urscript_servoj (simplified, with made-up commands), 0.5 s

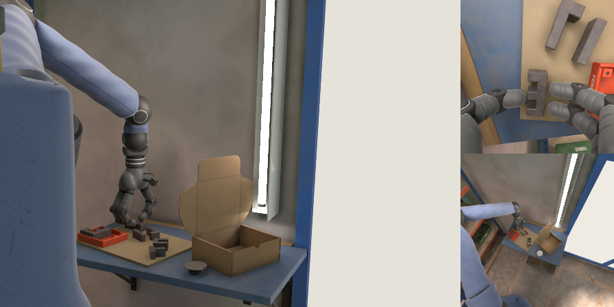R joints 116 6 121 98 53 21 57, 656 -701 31, 0 0 -100, -32 95 0, 30, tips 0 -27 159, 15 26 161, -15 26 161. Torso joints 520. Base. Camera -735 -10 516, 79 -59 -17, -60 -80 3
servoj([2.0329, 0.1090, 2.1114, 1.7136, 0.9176, 0.3675, 0.9978])
rq_move(204)
set_thumb([0.000, -0.027, 0.159])
set_index([0.015, 0.026, 0.161])
set_middle([-0.015, 0.026, 0.161])
set_torso([0.520])
set_base([0.000, 0.000, 0.0000])

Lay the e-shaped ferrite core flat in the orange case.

servoj([2.0330, 0.1090, 2.1118, 1.7130, 0.9181, 0.3688, 0.9985])
rq_move(227)
set_thumb([0.000, -0.022, 0.159])
set_index([0.015, 0.017, 0.160])
set_middle([-0.015, 0.018, 0.160])
set_base([0.000, 0.000, 0.0001])
